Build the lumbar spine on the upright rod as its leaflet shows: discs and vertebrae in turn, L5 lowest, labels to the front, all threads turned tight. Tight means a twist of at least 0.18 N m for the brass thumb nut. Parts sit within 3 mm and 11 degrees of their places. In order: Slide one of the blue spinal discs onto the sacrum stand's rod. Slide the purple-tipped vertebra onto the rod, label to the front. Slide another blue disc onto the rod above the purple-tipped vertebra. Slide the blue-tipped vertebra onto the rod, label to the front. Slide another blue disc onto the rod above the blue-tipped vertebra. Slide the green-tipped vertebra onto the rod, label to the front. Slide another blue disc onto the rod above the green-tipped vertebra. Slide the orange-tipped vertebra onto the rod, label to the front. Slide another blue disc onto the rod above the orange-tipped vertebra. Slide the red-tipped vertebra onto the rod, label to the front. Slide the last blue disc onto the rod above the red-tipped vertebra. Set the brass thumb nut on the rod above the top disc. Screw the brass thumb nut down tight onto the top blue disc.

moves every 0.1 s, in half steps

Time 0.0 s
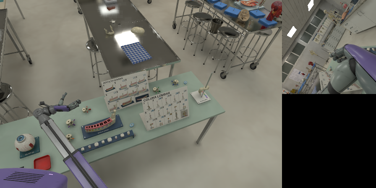C550 R388756445546487588589509455093t515490622i521603619m504605623r487605619l472601598e358765396

R502498499
Rm500499500
Ri498500500m500485501r500493502l500498501
Ri496500500m500461494r500464501l501481507
Ri495500500m501442477r501441485l504457503
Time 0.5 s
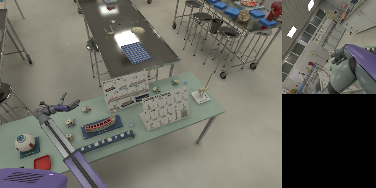C550 R388756445546487588589509455091t515490622i520603619m504590624r487596622l472597601e358765396

Rm502447465r503437465l509439482
Rm502468470r505459461l509450468
Ri499500500r503483470l507472469
Rm501497493r501497490
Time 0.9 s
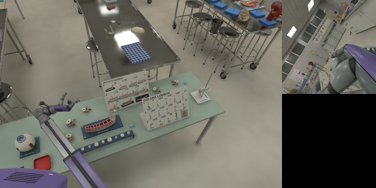C550 R388756445546487588589509455065t515490622i516603619m506537589r491532582l481534575e358765396

Rm500499497r500499497l502498494
R502492499r500499497l501499498
R502478499r500499496e498482501
R504462498l500500499e498466501
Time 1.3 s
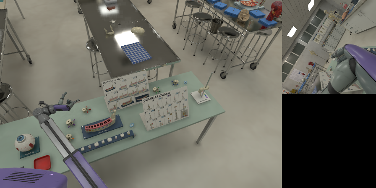C550 R387754445546487588589509455065t515490622i516603619m506537587r491532579l482532571e358764396

R504450498e498454501
R504450498e498454501
R502460499e496462500
hold
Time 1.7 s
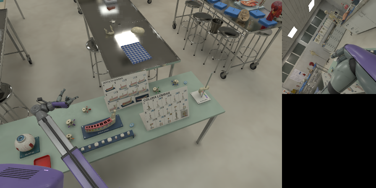C550 R388746445546487588589509455065t515490622i516603619m506537587r491532579l482533570e358755396

hold
hold
hold
hold
hold
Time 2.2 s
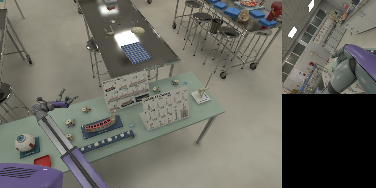C550 R388746445546487588589509455065t515490622i516603619m506537587r491532579l482533570e358755396

R499494512498492496500t500504500i500497501
R495492525498484492500t500507500i500494502
R488490542497476486500t500510500i499491503
R484490551494470480500t500511500i499490503
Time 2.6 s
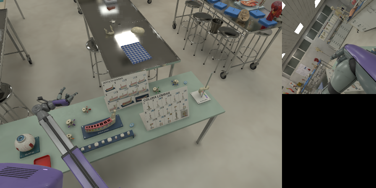C550 R386745450537486592593504463055t515496622i516598620m506537587r491532579l482533570e360755397

R479490554492466477500t500511500i499489502
R477490550492464477500t500509500i500493501
R472490546494464476500t500511500i500489501m500499498r500499498l501500499
R470490543493466474500t500498500i500502500m501500500r500500499l501500500
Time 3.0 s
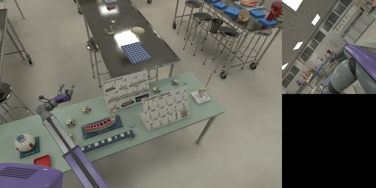C550 R380743462512487598598487487035t515510622i515585622m506536586r491531578l482532570e364758398

R467492540493466474500t500499500i500501500m500500501
R465494536493466474500t500499500i500500501m500500501l500500501
R462496531492466472500
R462498527492468472500t500507500i500489501m500500499
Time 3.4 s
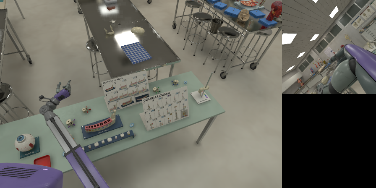C550 R373743468492491599596472505037t515509622i515586623m506536587r491532578l482532570e369759398

R462502522494468471500t500502500i500499500m500501500
R461504520494470471500
R461508516493470470500m500500501
R459508512493470470500
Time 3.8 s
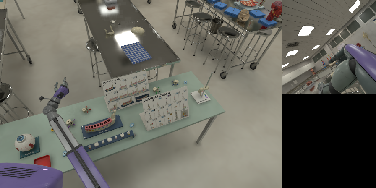C550 R363744473470500595584453527034t515511622i515584623m506537587r491532578l482532570e373761399

R459512508493470470500
R460514505495470469500
R462518500495470469500
R462520497495470469500
